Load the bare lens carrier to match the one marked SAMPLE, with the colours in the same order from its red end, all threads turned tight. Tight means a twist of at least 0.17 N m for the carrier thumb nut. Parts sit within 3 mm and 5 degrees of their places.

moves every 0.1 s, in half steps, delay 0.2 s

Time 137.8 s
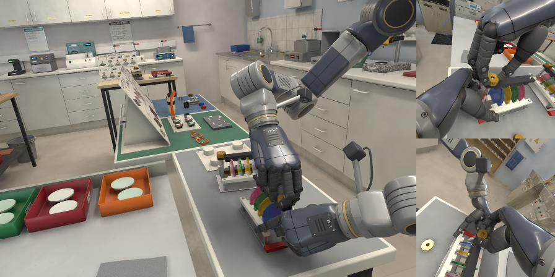C521 R531576368502600500514499401017t515528624i524560626m505559625r490543556l478542551e562551454 L531593369480565574597500526061t515504625i516401626m506456563r490458556l478458551e643571322

R499502502502590501500
R500502500500594500500
R500502500500594500500e527522474
R499502502500594500500
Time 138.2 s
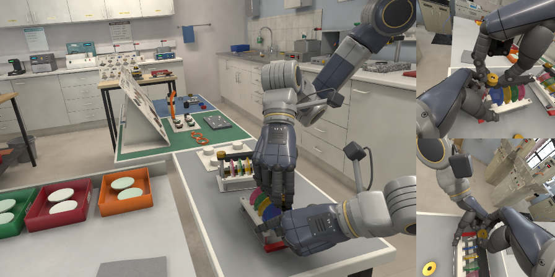C521 R531576368501600500453501412017t515528624i524560626m505559625r490543556l478542551e572560453 L531593369480565574597500525061t515504625i516401626m506456563r490458556l478458551e643571322

R499502502502594501500
R502502501502594501500t501516496i499492498m500496499
R502502501499594502500e481488437
R501502503499588502500
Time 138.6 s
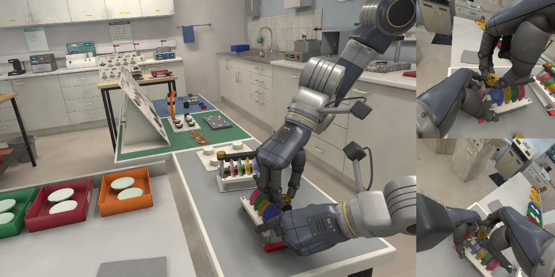C521 R531576368501600500407501464017t514528625i524559625m505559625r490543556l478542551e573561443 L531593369480565574597500525060t515504625i516401626m506456563r490458556l478458551e643571322

R501502503502556501500
hold
R502502501500504500500
Rt505516496m500495498
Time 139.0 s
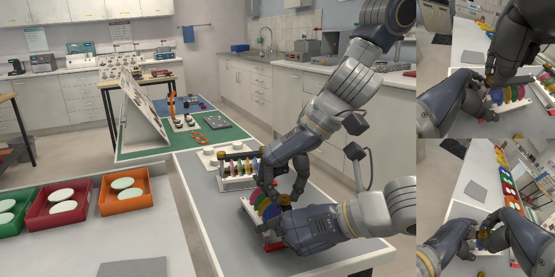C521 R531576368500600500401500514017t512528624i524559626m506560626r490543556l478542551e571559434 L531593369480564574597500525061t515504625i516401626m506456563r490458556l478458551e643571322

hold
Rt504512497i499494498m500496498
R502504501t501504499i500498499m500499499
R502504501500492500500t499499500i500501500m500501500
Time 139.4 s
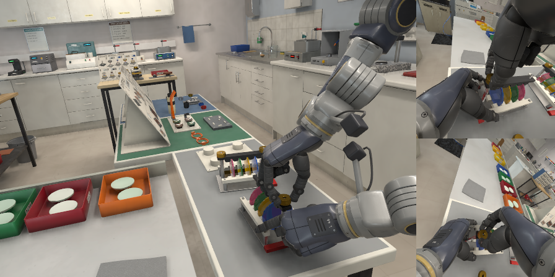C521 R531576368500600500401500515017t513528625i524559626m506560626r490543556l478542551e571559434 L531593369480565574597500526061t515504625i516401626m506456563r490458556l478458551e643571322

R502504501501458498500t499498500i500502500m500502500
R502504501501424498500t499497500i500504500m500504501
R502502501500410500500t500496500i500504500m500505500e517512568
R502498501497406501500
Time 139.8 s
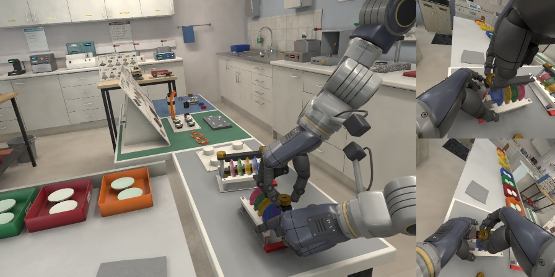C521 R531577368500600500400500501020t513526625i524560626m505561625r490543556l478542551e572560437 L531593369480564574597500525061t515504625i516401626m506456563r490458556l478458551e643571322

R503498499497404501500t501501500i499505500m500503500r500499502l500499503
R503498499498404499500t502503500i499503500r500498506
R503498499500406500500t502504500m501501500r500499505l501498506
R502498501497406501500r500499503l500499503e459466529
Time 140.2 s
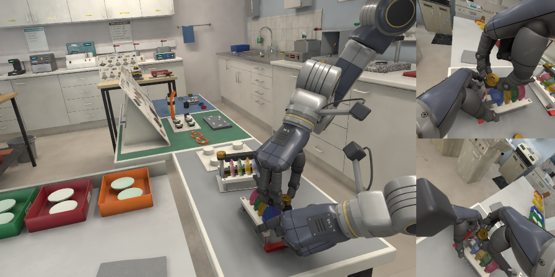C521 R531577368500600500424500435028t513523625i524565626m506566625r490543557l478542551e574561450 L531593369480565574597500526061t515504625i516401626m506456563r490458556l478458551e643571322

R502498501498406499500r500500502l500500503
R499498502498406499500r500500502l500500502
R498498499498406499500t495503499r500500502
R496498500499406502500t492503499r500500502
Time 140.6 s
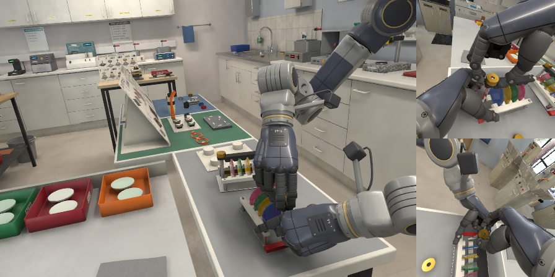C521 R532577368500600501495501400027t520525625i523567626m506567626r490541562l478540557e563552455 L531593369480565574597501526060t515504625i516401626m506456563r490458556l478458551e643571322

R496498500499404502500l501500501
R494498498497404501500t488500500r500499501
R493498495497404501500t486497501l500499501
R497500497500410500500t486496501
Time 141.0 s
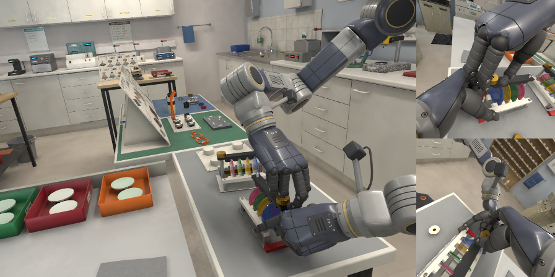C521 R532577369500600501563501422022t528531623i523567626m506567626r490541565l479540558e552541446 L531593369480565574597500526060t516503625i516400625m506456563r490458556l478458551e643571322

R505498498501444498500t491499500
Rt499500500
R503496503t504500500r500500501
Rl501500500
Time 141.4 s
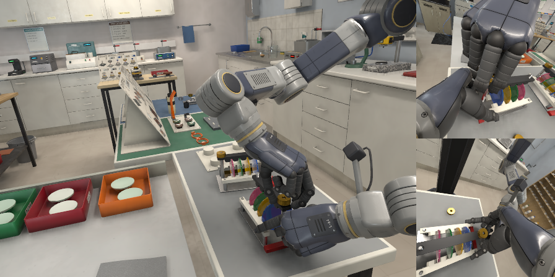C521 R531577367500600500593500462026t511527624i523567626m506567626r490540565l478539559e548534436 L531593369480564574597501526060t515504625i516401626m506455563r490458556l478458551e643571322

Rt504502500i500495500m500495500
R502500501t502502500i500494500
R501500503i500494500m500494500
Rt501505499i500499499m500500499
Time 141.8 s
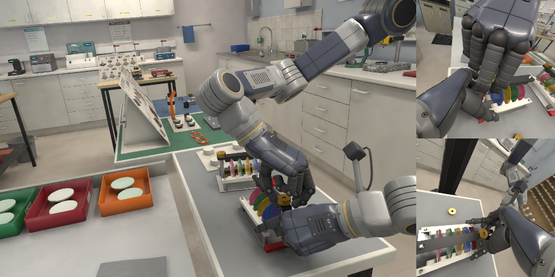C521 R531577368500600500593500463025t514526625i524566626m506566626r490540566l479539559e548533435 L531593369480565574597501526060t515504625i516401626m506455563r490458556l478458551e643571322

R501498503500508500500t501510497i499497498m500498498r500501498l500501498
R501500503500542500500t502516495i499494497m499496497r500500497l500500497e509520538
R502500501499576502500t502516496i499493498m499494498
R502498501499590502500i499492498r500500497l501500498
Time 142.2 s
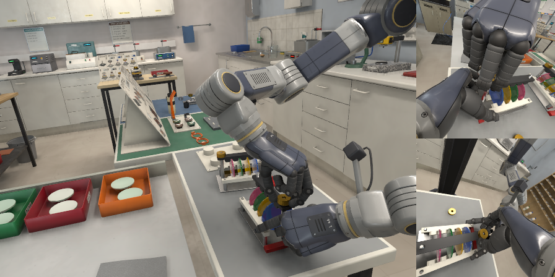C521 R531577368500600500592500461020t514528624i524563625m507563625r490540565l479539559e548534436 L531593369480564574597501526060t515504625i516401626m506455563r490458556l478458551e643571322

R502498501498594499500r500500497l501501498
R502498501498594499500m500494498l501501498e548550554
R501498498500594500500r500500497l500500498
R501500498501594498500
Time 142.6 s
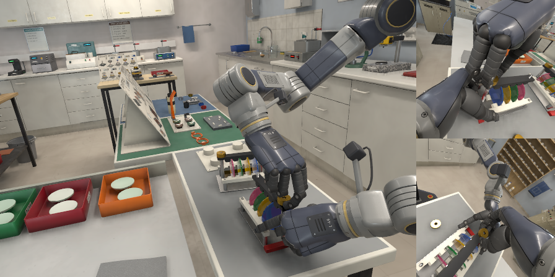C521 R531577368500600500542500409017t513530624i524562625m506562625r490540561l479540555e559548453 L531593369480565574597501526060t515504625i516401626m506456563r490458556l478458551e643571322

R500500500500594500500t503514496r500501497l500500498
R500498500500594500500
R500498500500594500500
R500500500500594500500m500495498r499501499l500501499
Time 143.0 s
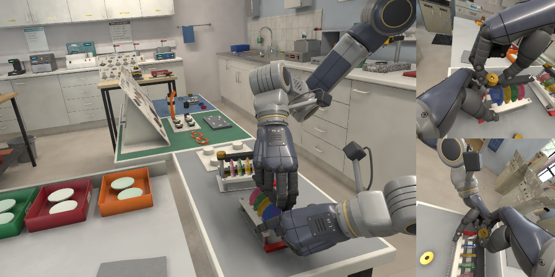C521 R531577368500600500471500404017t514530624i524562625m506562625r491541558l479540553e570557456 L531593369480565574597501526060t515503625i516401626m506455563r490458556l478458551e643571322

R500500500500594500500
R500500500502594501500e493504450
R499500502503596499500r500501499l500501499
R499498502503596499500
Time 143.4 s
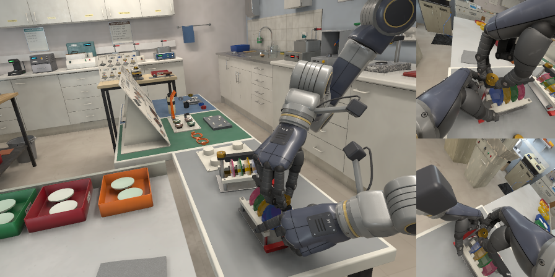C521 R531577368500600499420500440017t514530624i524562625m506561625r490541557l479541552e575561450 L531593369480565574597501526060t515503625i516401626m506455563r490458556l478458551e643570322

R499498502502588501500
R499498502502554501500
R499498502502520501500
hold
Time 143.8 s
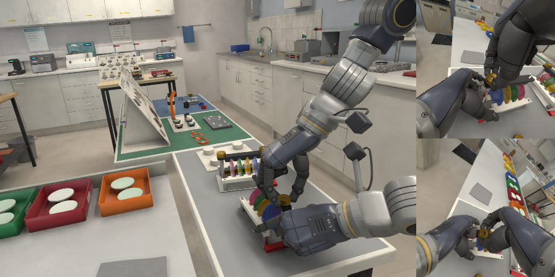C521 R531577368500600499401500511017t514529624i524561625m506561625r490542556l478542551e571559435 L531593369480564574597501526060t515503625i516401626m506455563r490458556l478458551e643571322

hold
Rt503511497i499495498m500497499r500501500
R499498502503492499500t501504499i500498499m500499499r500501500
R499498502503458499500t500499500i500501500m500501500r500499500e500502534
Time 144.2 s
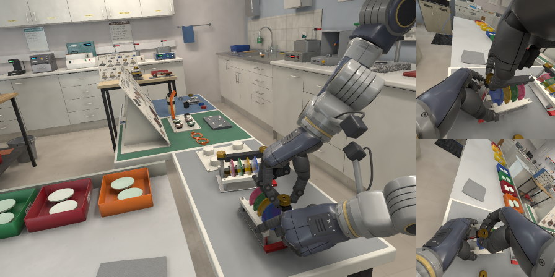C521 R531577368500600499401500515017t514529624i524561625m506561625r490542556l478542551e571559435 L531593369480564574597501526060t515503625i516401626m506455563r490458556l478458551e643571322

R499498502503422499500t500498500i500502500m500502500r500499500
R499498502500408500500t500498500i500503500m500503500
R502500501500406500500e512504564
R503500499500404500500
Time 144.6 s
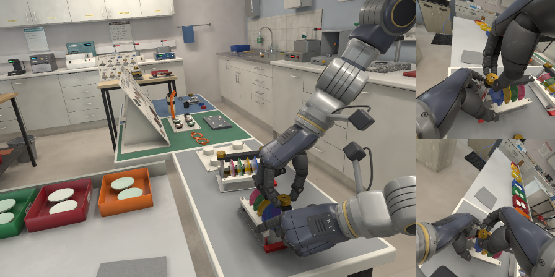C521 R530577368500600500403500475022t514526624i524563625m506563625r490542556l478542551e572560441 L531593369480565574597501526060t515503625i516401626m506455563r490458556l478458551e643571322

R503500499500404500500
R504500501500404500500t500501500i500502500m500501500r500500503l500499503
R504500501500404500500m500502501r500499504
R502500501500404500500t501501500r500497505l501498506
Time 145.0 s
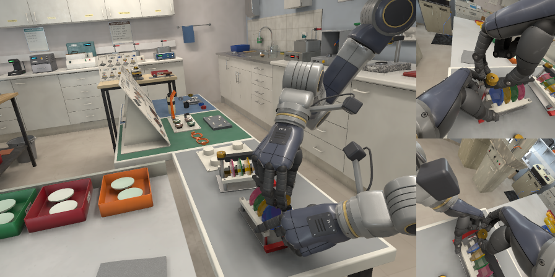C521 R531577368500600500451500413024t514526624i524565625m506565624r490542557l478541552e571558455 L531593369480565574597501526060t515503625i516401626m506455563r490458556l478458551e643570322

R502500501500404500500r500499506
R502500501499404497500l500500503
R502498501499404497500r500501503l500500502
R503498499500404500500r500500502l500500502 Lt500467500i501537501m500499500r499499500l500500499
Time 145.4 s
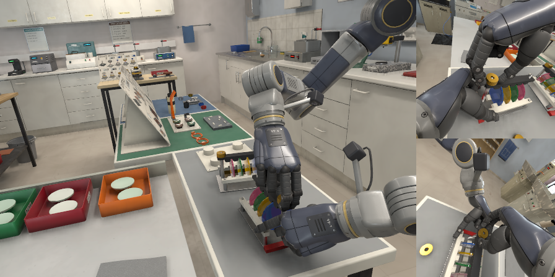C521 R531577368500600500522500402025t515527624i524567625m506566625r490540564l479540557e560549455 L531593369480565574597501526060t515503625i516401626m506455563r490458556l478458551e643570322

R503498499500406500500
R504498501500406500500e455438432
R504496501500412500500
R502496501498446499500
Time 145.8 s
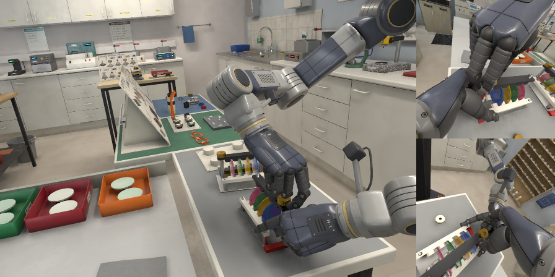C521 R531577368500600500582500443025t515527624i524567625m506566625r490540566l479539559e550537442 L531593369480565574597501526061t515504625i516401626m506455563r490457556l478458551e643571322

hold
R502498501500498500500
hold
R502500501
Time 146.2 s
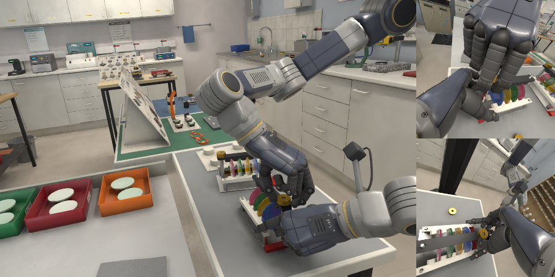C521 R531576368500600499593500464025t515527624i524567625m506566625r490540566l479540559e547532436 L531593369480565574597501526060t515503625i516401626m506455563r489457556l478458551e643571322

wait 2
Rt500505500i500496500m500495500
hold
R504498501500502500500t500501500i500496500m500495500
R504498501500508500500t500502499i500501500m500499499
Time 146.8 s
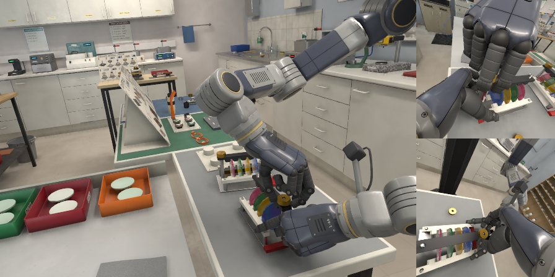C521 R531577368500600500593500464022t515528625i524565625m506564626r490540566l479540559e547532436 L531593369480565574597501526061t515504625i516401626m506455563r489457556l478458551e643571322

R502500501500540500500t501509498i499499500m500497499r500500499
R502500501500576500500t501515496i499496499m500495498r500500497l500500497e523542564
R501500503500592500500t502518495i499493498m500493497l501500497
R504500501500594500500r500500497
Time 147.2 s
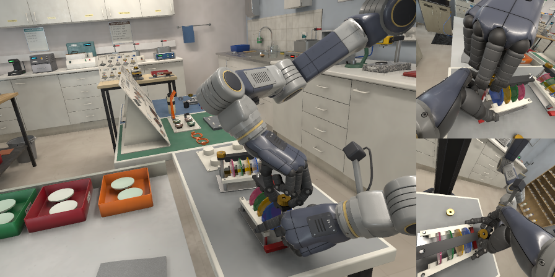C521 R531577368500600500587500451020t515528624i524564625m506562625r490540566l479540559e549535440 L531593369480564574597501526061t515504625i516401626m506455563r489457556l478458551e643571322

R502498501500596500500m500492497r500500497l501501498
R503498499500596500500t504516496l500500498 Lt502466500
R503500499500594500500r500500497l500500498
R502498501500594500500r500500497l500500498
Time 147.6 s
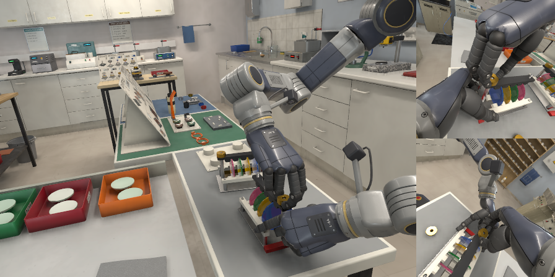C521 R531577368500600500534500406017t513531624i524563625m506562625r490540562l479540556e558547454 L531593369480565574597501526061t515504625i516401626m506455563r489457556l478458551e643571322

R502498501500594500500e542536501
R503500499499594502500i498493498r500501498l500501498
R503500499499594502500
R500498500500594500500
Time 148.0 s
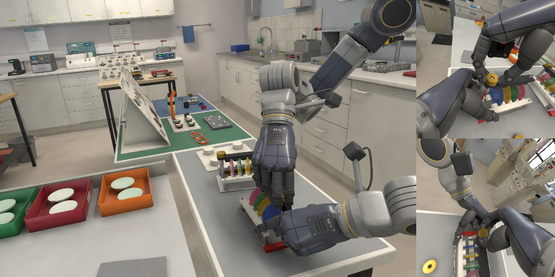C521 R531577368501600500454500411017t515531624i524563625m506562625r491540558l479540553e571558456 L531593369480565574597501526061t515504625i516401626m506455563r489457556l478458551e643571322

R500500500502596501500r499501499l500501499e494504447
R500500500502596501500
R500498500502594501500
R499498502502588501500t503516495r500501499
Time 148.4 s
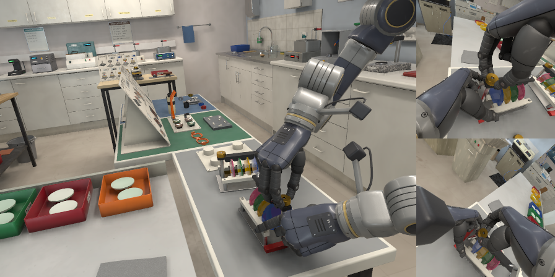C521 R531577368501600499407500464017t515530625i523563625m506561625r490541557l478541552e572560445 L531593369480565574597501526061t515504625i516401626m506455563r489457556l478458551e643571322

R499498502502556501500
hold
hold
hold
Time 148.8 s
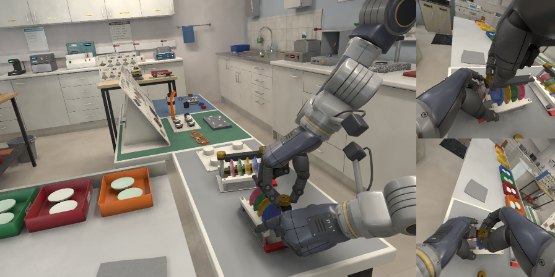C521 R531577368501600499401501514017t515530625i523562625m506561625r490542556l478542551e570559435 L531593369480564574597501526061t516504625i516401626m506455563r489457556l478458551e643571322

Rt501509498i500497499m500497499
R499498502501494503500t499500500i500499500m500501500
R499498502502460501500t500499500i500502500m500502500e500502534
R500498500500422500500t500498500i500503500m500503500
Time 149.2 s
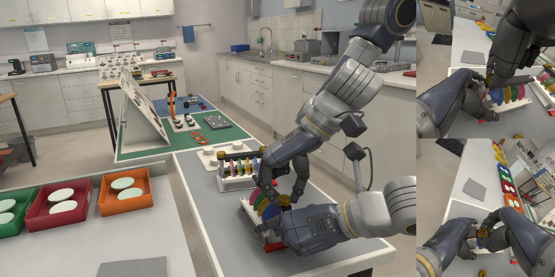C521 R531577368501600499401501514017t515530625i523562625m506561625r490542556l478542551e570558435 L531593369480565574597501526061t516504625i516401626m506455563r489457556l478458551e643571322

R502500501500408500500t500498500i500504500m500503500
R502500501500406500500i500501500e509504566
R502500501500404500500
R502498501499404502500t500500499i500499500m500502500r500500503l501498502
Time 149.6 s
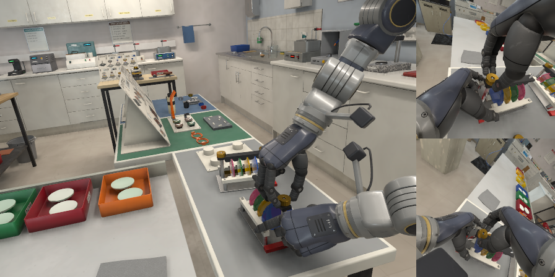C521 R531577368501600500409501459024t515526625i524566625m506565625r490542556l478542551e572560449 L531593369480565574597501526061t516504625i516401626m506455563r489457556l478458551e643571322

R503498499499404502500i500501500r500499504l500499503
R502498501500404500500t500501500r500498507l500498506
R502498501498404499500t500501500
R502498501498404499500r500499504l500500503
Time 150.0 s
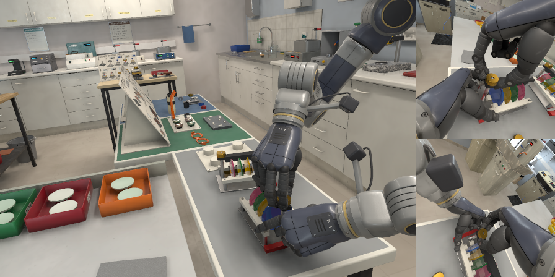C521 R531577368500600501459501409025t515526624i524566625m506567625r490541559l478540554e568555457 L531593369480565574597501526061t516504625i516401626m506455563r489457556l478458551e643571322

R504498501500404500500r500500502l501500502
R504498500500404500500r500500502
R503498499498406499500r500500502
R503498499498406499500l500500501e450440440
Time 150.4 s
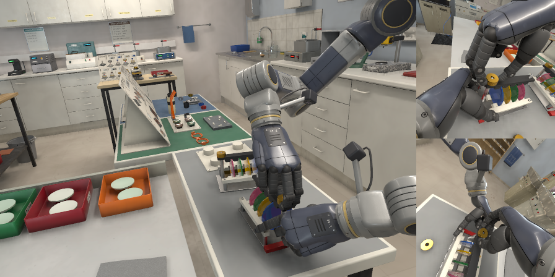C521 R531577368499600501522501403025t515527624i523566625m506567625r490540564l478540558e559548455 L531593369480565574597501526061t516504625i516401626m506455563r489457556l478458551e643571322

R504498501500406500500
R504498501500412500500
R502498501500446500500
R502498501500482500500
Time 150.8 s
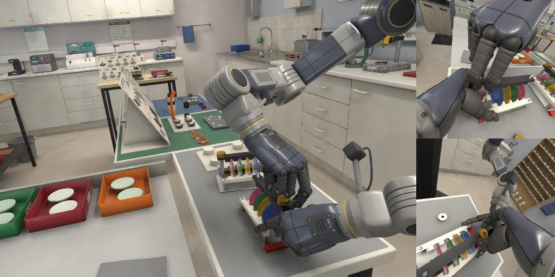C521 R531577368500600500582500442025t515527624i524566625m506567625r490540566l479539559e549536443 L531593369480565574597501526061t516504625i516401626m506455563r489457556l478458551e643571322

hold
hold
Ri500497500m500496500
R502500501i500496500m500495500
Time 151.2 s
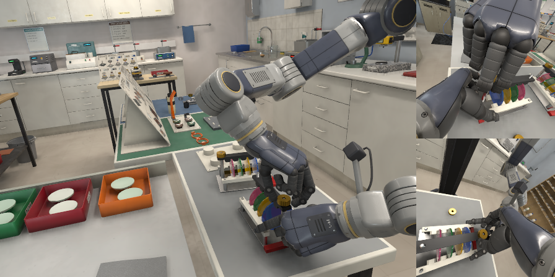C521 R531576368500600500593500464025t515526624i524566625m506567625r490540566l479539559e547532436 L531593369480565574597501526061t516504625i516401626m506455563r489457556l478458551e643571322

Rm500495500
R502500501500508500500i500496500m500497500
R502500501500542500500t500506499i500499500m500498499r500500499
R501500503500576500500t501512497i499497499m500496498r500500497l500500498e522542566
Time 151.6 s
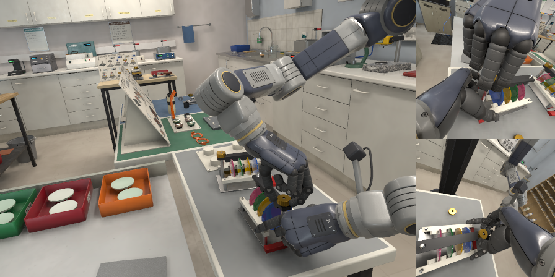C521 R531576368500600500593500463022t515526624i524563625m506562626r490540566l479539559e547532437 L531593369480565574597501526061t516504625i516401626m506455563r489457556l478458551e643571322

R501498503500592500500t502517495i499495498m500494497
R502498501500594500500r500500497l501500497
R502498501500594500500t503514496i499493498m499492497r500500497
R502498501500594500500m499491497r500500497l501501498
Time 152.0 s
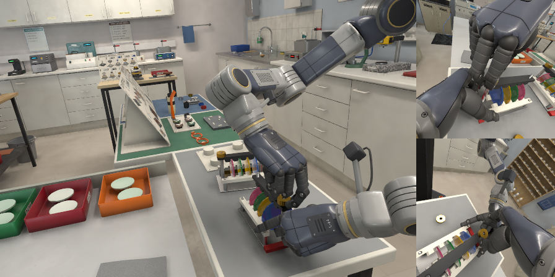C521 R531577368500600500565500424018t514529624i523562625m506562625r490540564l478539558e552540448 L531593369480565574597501526061t516504625i516401626m506455563r489457556l478458551e643571322

R502498501499594502500r500500497l500500498e547542533
R502498501499594502500m500492497r500500497l500500498
R500498500500594500500
R500498500500594500500r500501498l500501498
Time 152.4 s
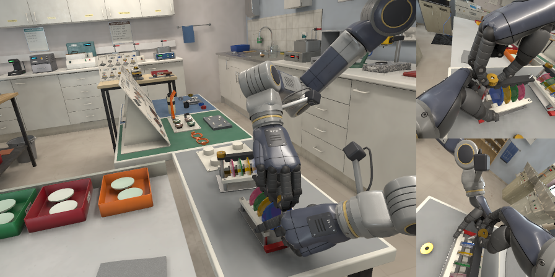C521 R531577368500600500498500400017t515530624i524562625m506562625r490540561l479540555e563551458 L531593369480564574597501526061t516504625i516401626m506455563r489457556l478458551e643571322

R502498501500594500500
R501498503500596500500
R501498503502596501500r499501498l500501498
R499498502502594501500e485494437
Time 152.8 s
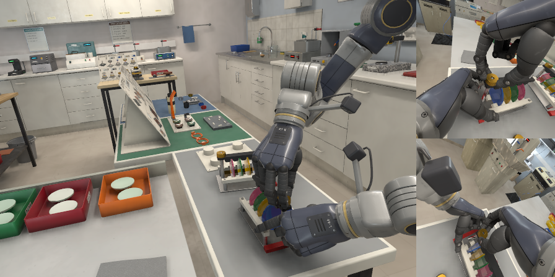C521 R531577368501600499426500433017t515530624i524562625m506561625r490541558l479541553e572560452 L531593369480565574597501526061t516504625i516401626m506455563r489457556l478458551e643571322

R499498502502594501500
R501498503500588500500r500502499
R501498503500556500500
hold
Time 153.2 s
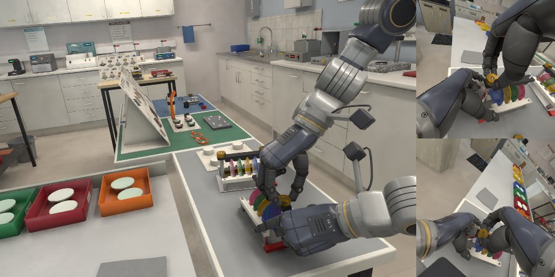C521 R531577368500600500400500490017t515529624i523562625m506561625r490541556l478542551e570559441 L531593369480565574597501526061t516504625i516401626m506455563r489457556l478458551e643571322

hold
hold
Rt501507499i499497499m500497499
R499498502500492500500t499500500i500499500m500500501
